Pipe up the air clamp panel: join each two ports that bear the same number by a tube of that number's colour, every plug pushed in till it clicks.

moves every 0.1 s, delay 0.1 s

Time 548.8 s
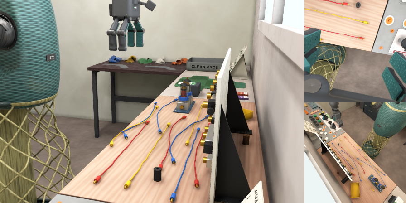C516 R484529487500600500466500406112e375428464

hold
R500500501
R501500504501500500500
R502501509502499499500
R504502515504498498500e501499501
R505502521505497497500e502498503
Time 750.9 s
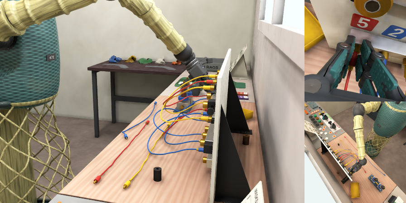C516 R573590600563576481472500404013e465478542

hold
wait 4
R500500500500500500513
hold
hold
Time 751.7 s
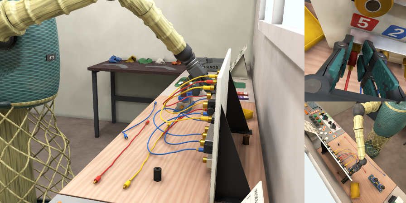C516 R573590600563576481472500404026e465478543

hold
R498497501
R489489503
R480482506500499500500
R472481511500495500500
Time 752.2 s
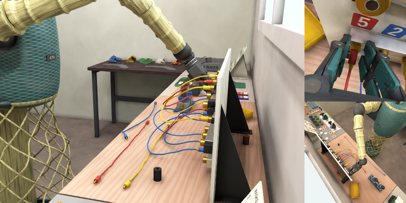C516 R571588601563576481472500404026e464476542

R468485514500490500500
R469495516500485500500
R471505516500483500500
R472510517500482499500
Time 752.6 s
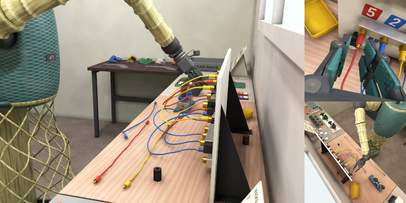C516 R558582606565575490486500401026e459466539

R473510517500481499500
R472510517500481499500
R472510517500481499500e500505482
R473510517501481500500e501508480
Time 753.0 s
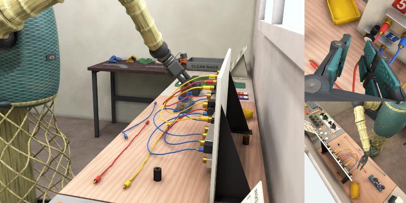C516 R546586614567574509514499401026e458464534

R473511518501481500500e501509482
R472510518501481499500e501509483
R473510517501481499500e502511484
R474511517500481499500e503513485
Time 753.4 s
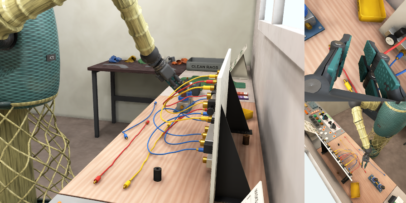C516 R534591622562573528542500409026e459467526

R475514517500481499500
R478517518501481500500
R484520519501481500500
R496524516501481499500
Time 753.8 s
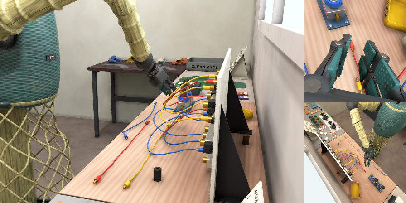C516 R522597630552572545566499425026e460474521

R507528511501481500500
R518526506501482500500
R524522502501483499500
R523518500501489500500
